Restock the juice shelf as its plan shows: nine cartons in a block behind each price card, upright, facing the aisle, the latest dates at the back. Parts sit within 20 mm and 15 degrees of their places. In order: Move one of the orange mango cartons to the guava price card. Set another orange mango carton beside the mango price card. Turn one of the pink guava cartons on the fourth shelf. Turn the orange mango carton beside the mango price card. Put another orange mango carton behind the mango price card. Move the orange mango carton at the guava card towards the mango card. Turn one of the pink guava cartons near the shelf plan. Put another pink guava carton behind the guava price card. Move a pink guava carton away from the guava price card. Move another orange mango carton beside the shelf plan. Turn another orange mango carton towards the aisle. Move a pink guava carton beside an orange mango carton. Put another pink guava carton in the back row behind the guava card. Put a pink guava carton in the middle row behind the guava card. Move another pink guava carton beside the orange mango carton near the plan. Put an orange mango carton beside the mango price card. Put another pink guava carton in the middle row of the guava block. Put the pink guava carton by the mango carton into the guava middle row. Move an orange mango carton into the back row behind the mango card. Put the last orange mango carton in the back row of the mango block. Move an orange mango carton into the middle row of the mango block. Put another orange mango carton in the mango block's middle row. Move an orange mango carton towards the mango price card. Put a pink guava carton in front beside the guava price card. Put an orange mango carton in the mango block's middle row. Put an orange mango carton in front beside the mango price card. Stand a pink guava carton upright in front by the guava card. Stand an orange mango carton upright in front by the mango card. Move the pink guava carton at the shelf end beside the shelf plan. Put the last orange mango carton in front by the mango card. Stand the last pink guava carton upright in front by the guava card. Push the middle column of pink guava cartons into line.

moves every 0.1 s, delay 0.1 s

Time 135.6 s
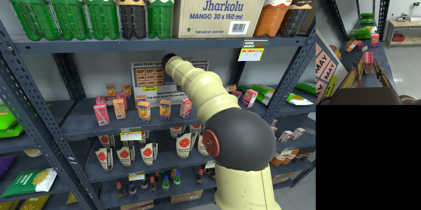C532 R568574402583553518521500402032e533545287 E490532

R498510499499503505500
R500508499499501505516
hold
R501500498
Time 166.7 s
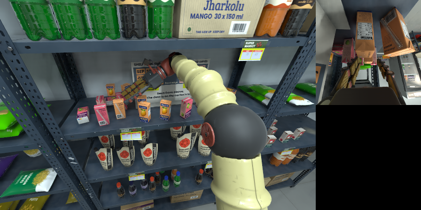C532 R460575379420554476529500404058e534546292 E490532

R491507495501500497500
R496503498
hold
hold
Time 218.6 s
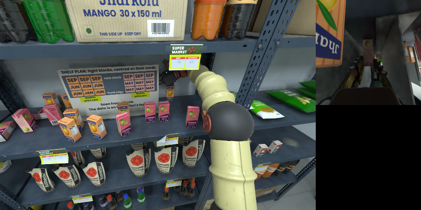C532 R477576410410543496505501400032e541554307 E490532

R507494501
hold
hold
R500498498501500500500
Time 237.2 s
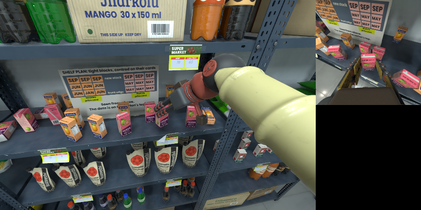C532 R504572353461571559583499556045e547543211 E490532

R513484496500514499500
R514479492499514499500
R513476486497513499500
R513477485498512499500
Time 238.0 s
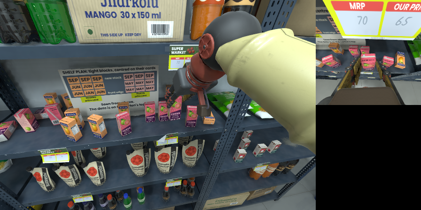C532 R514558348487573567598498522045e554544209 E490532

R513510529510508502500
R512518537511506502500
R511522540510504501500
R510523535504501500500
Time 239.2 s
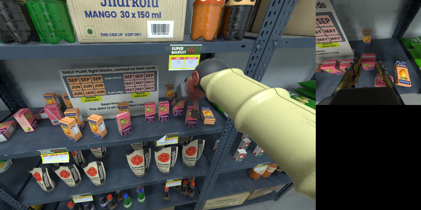C532 R522573372491566574599498513045e546541219 E490532

hold
hold
R499502498497498500500
R496506499495496499500
R495510500496497499500
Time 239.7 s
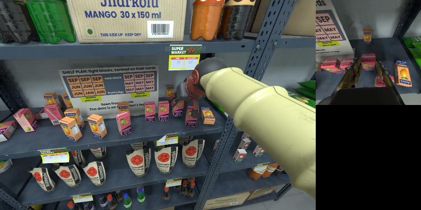C532 R521574372490569572599498515045e546541220 E490532

R496511499499499500510
R498506497500499500505
hold
hold
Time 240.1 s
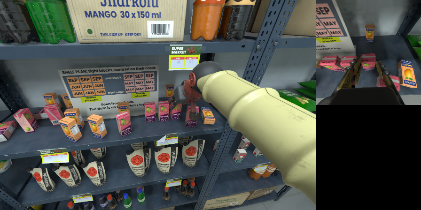C532 R519578372489570570598498518045e546540221 E490532

R502501500
hold
R501499499
hold
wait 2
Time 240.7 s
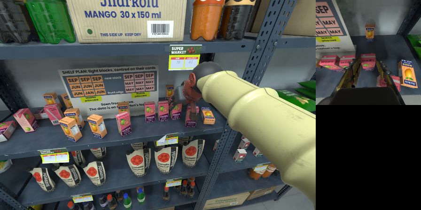C532 R519578372489570570598498518050e546540222 E490532

R502494495
R502490491
R503487487
R502487486500499500518
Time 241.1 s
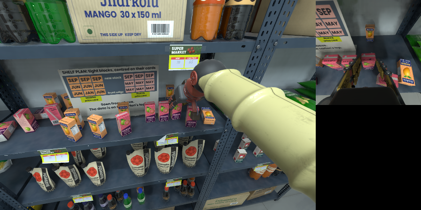C532 R520576370489570570598498518050e546541220 E490532

R495489486501498501500
R487493486501497501500
R477498484502494502500
R468500482503491502500
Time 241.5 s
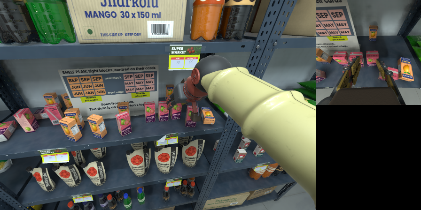C532 R516573364486569571598499521058e548542215 E490532

R462499479503489502500
R458497476503488503500
R456496475503487503500
R456497474503486503500
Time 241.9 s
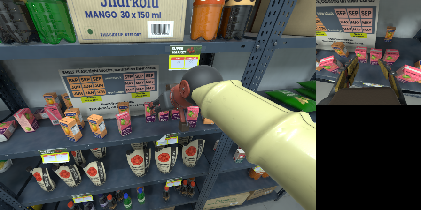C532 R498573355472565571593500536068e555544211 E490532

R457496475503486503500
R461496477502487503500
R469497482502489502500
R477499487501492502500
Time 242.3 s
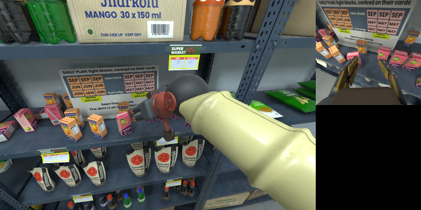C532 R480572345458561567585500553068e563546211 E490532

R488499492500495501500
hold
R501498499500499501500
hold
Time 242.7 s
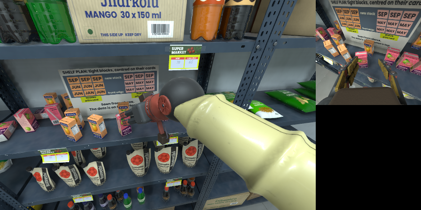C532 R475572343454560565582500558068e565546212 E490532

hold
R491501496501497501500
R481504494502495501500
R480508500502496501500
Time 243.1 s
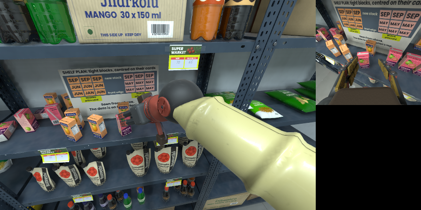C532 R472573342451559564580501560068e565546213 E490532

R483510507501497501500
R487510510
R492507509
R497503505
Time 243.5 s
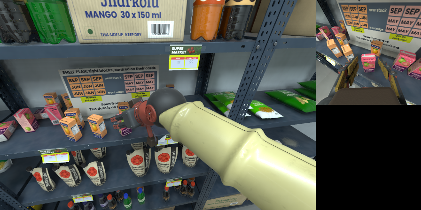C532 R465577345449558563578500563068e564544218 E490532

hold
hold
R502498498500500500460
R501499499500500500460
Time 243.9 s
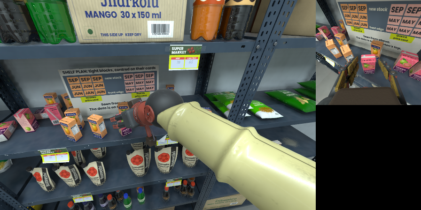C532 R464578346449558563578501563068e563544219 E490532

R501499500500500500460
hold
R502498499500500500460
R502498498500500500460
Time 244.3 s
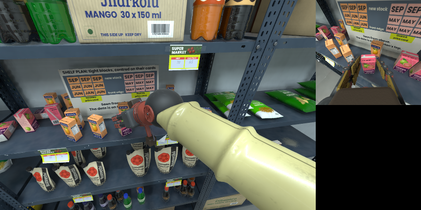C532 R464578346449558563578501563051e562544219 E490532

R501498499500500500460
R501498499500500500490
R501498499500500500490
R502498499500500500490
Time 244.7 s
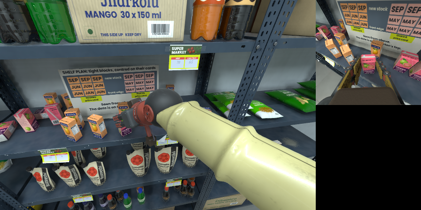C532 R464578346449559563578500563045e562544219 E490532

R502497499
R503490499500501500500
R504484499501502500500
R507487499501504500500
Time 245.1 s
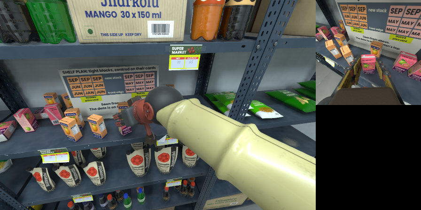C532 R465576346450559563578500562045e563543219 E490532

R508494499501506500500
R506497500
R503497500500502500500
R502498499
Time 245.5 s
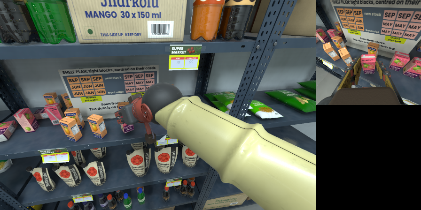C532 R467574346454558567582499557045e564544219 E490532

hold
hold
hold
R510497502500504500500
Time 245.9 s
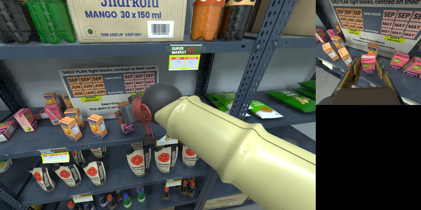C532 R467574346454559567582500557045e564544219 E490532

R519497505500509500500
R527496507500513500500
R532497508500515500500
R533498509500516500500
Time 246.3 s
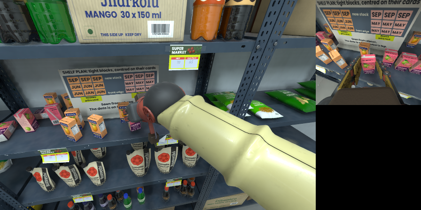C532 R475574349464559572590500545045e565544218 E490532

R531499509500516500500
R524499507501513500500
R518499504501510500500
R510499501
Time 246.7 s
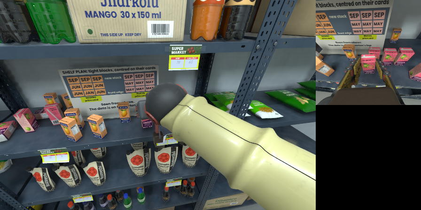C532 R486574353479559578597500526045e565545217 E490532

R504499499500502500500
hold
hold
hold
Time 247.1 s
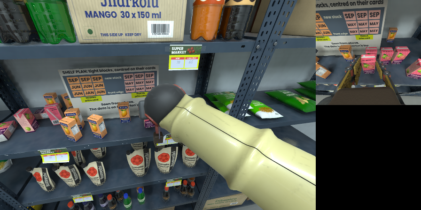C532 R488574353482559579598500522045e565545217 E490532

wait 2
R506502504500503500500
R509506509500505499500
R506508510
R502508507501501500513
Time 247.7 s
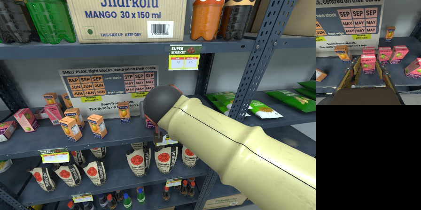C532 R490576356486559579598499518045e564544219 E490532

R502504503
R502500500
hold
hold
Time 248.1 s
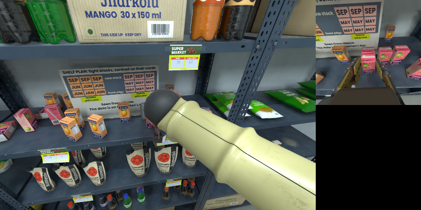C532 R490578358486558580598499518046e563544219 E490532

R501499499
hold
hold
hold
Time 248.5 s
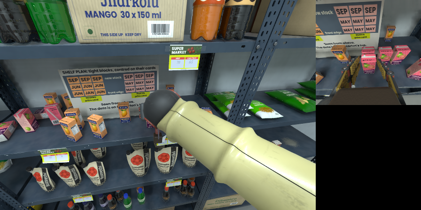C532 R490579357486558580598499518058e563544219 E490532

hold
R502495494500500500510
R502491489
R501488485
R498487485
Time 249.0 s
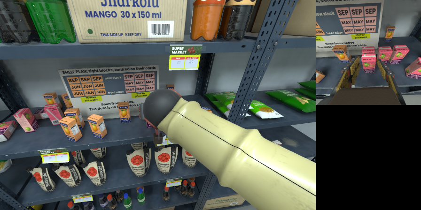C532 R490577355486558580598499518058e564544218 E490532

R489485488501499500500
R478485491501498501500
R466486494501498501500
R457487497502497501500
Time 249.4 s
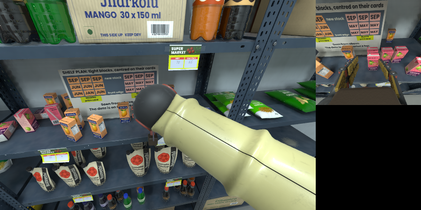C532 R484571350485557580598499519068e567544221 E490532

R450488500503497501500
R449490501503497501500
R448492501503496502500
R449493501503496502500
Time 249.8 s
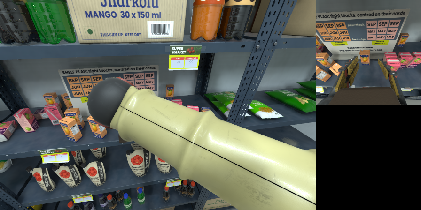C532 R463567350482555582597499522068e561541233 E490532

R449495501503496502500
R448497501503496502500
R448499501503497501500
R449499501503497501500
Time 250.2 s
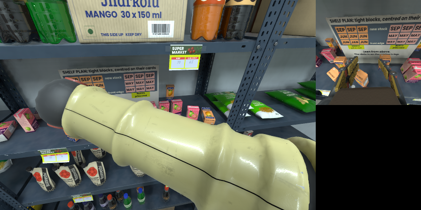C532 R440565350477551583596500527068e548538244 E490532

R449499501503496502500
R449499501503496502500
R449501501503497501500
R449503501503497501500
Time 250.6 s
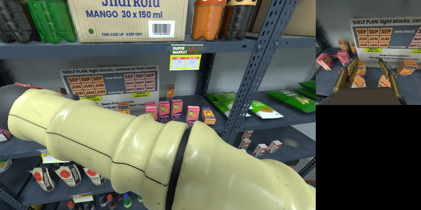C532 R417566351473548583595500531068e532539251 E490532

R451503502503496501500
R456503503503497502500
R466505503503497502500
R476507502
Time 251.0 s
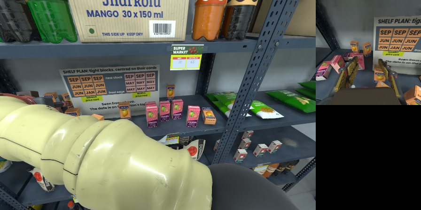C532 R395568352470545584594500534068e515542257 E490532

R489503501
hold
hold
hold
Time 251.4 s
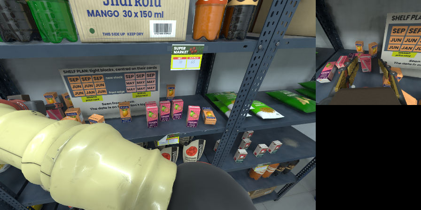C532 R388570353468544584593500536068e510544259 E490532

hold
hold
hold
R496504503501499500500
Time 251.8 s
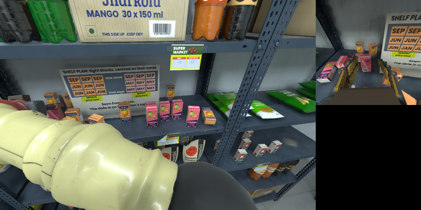C532 R388570353468544584593500536068e510544259 E490532

R490510506501498500500
R489514508501498500500
R492512508502498501500
R495510510
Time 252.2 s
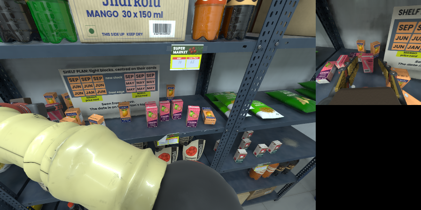C532 R384575355466543584593500538068e507545260 E490532

R496507512
R496504512
R497502509
hold
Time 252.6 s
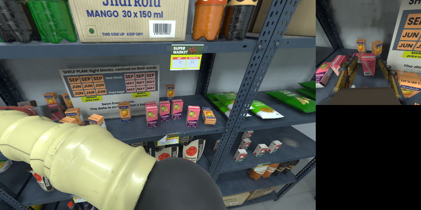C532 R382579361465542584592500539068e504547263 E490532

R501498499
R502498498500500500460
R502498499500500500460
R501498500500500500460
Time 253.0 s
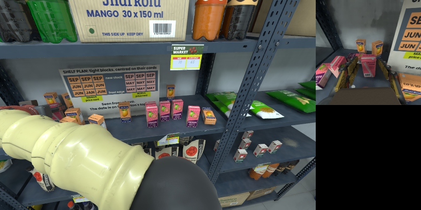C532 R381579362465542584592500539068e503547263 E490532

hold
hold
R502498498500500500460
R502498498500500500460
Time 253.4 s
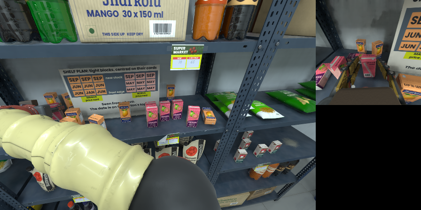C532 R381579362465542584592500539058e503548263 E490532

R502498499500500500460
R501498499500500500490
R501498499500500500490
R502497499500500500490
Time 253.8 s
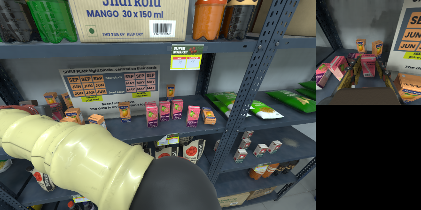C532 R381579362465542584592500539045e503548263 E490532

R502490499
R503482499501499500500
R505477498501498500500
R506478497501498501500
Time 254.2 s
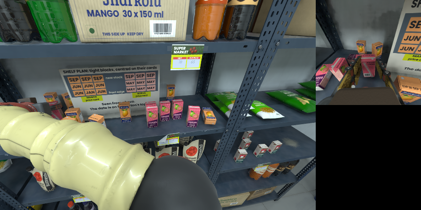C532 R381576362465542584592499539045e504547263 E490532

R505485498
hold
hold
hold
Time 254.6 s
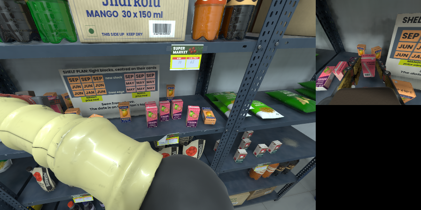C532 R382571362463541583591500541045e505546263 E490532

R502497498
hold
hold
hold
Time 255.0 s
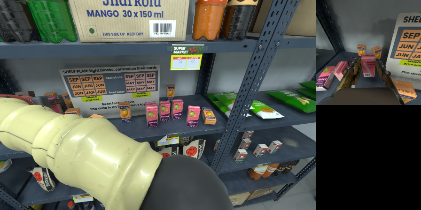C532 R383571361463541583591500541045e506546262 E490532

R507487498501496500500
R514474496502492500500
R524462494502489501500
R529460493502487501500
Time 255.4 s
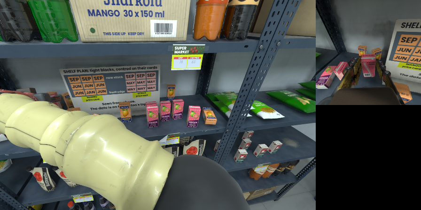C532 R385566361458540582589499546045e511544261 E490532

R532465494503487500500
R533473495503488499500
R536483495503489499500
R540490494502490498500
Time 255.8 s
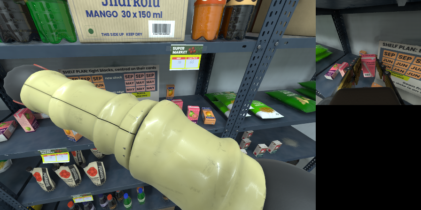C532 R398552359443537574578496562045e527539255 E490532

R542495494501491498500
R541496495501492498500
R538498497501494497500
R535499497500494496500
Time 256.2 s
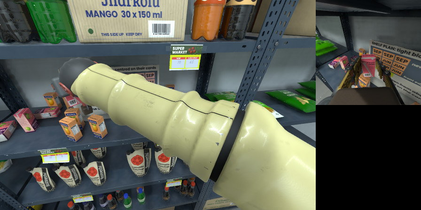C532 R415550357434536566568493573045e542537247 E490532

R534499497500494496500
R534499498500493497500
R535500498500492498500
R536503497500492498500
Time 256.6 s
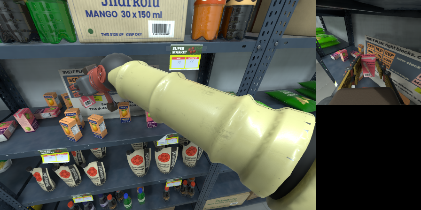C532 R429551356430539559561490579045e549537239 E490532

R537506496500491498500
R538510493499489498500
R538518491498487499500
R536524489498485500500
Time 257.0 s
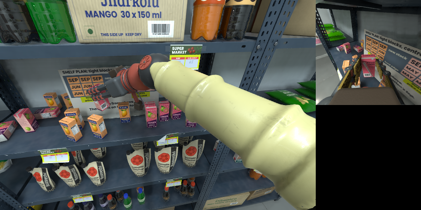C532 R445554355423542548548489587045e550539232 E490532

R530530489498484500500
R524533490498483501500
R518532492498483501500
R513528494497482501500
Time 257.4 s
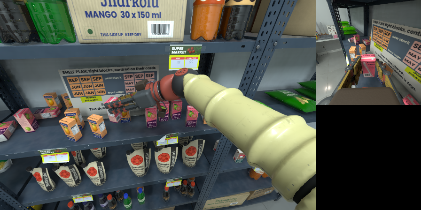C532 R458567350413542527526492596045e546540231 E490532

R509521496497482499500
R507516499497484499500
R506510500497487499500
R505505500498490499500
